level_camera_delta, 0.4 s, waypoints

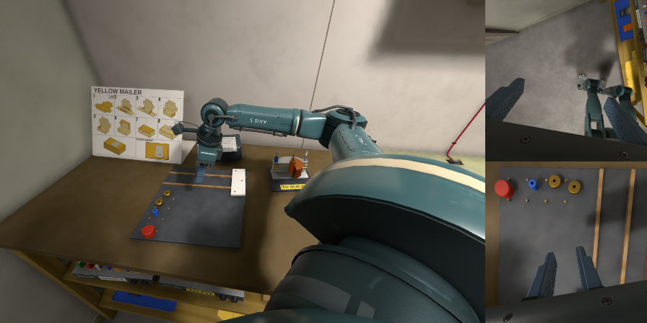R -133 386 443, -32 95 -6, -18 0 98, 28. L -559 141 -150, 0 100 0, 67 0 74, 110. Base. Head -48 37. Camera 500, 0 60 80, 100 0 0

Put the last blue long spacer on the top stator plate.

R366553433499508506500 L500500500 B500500500
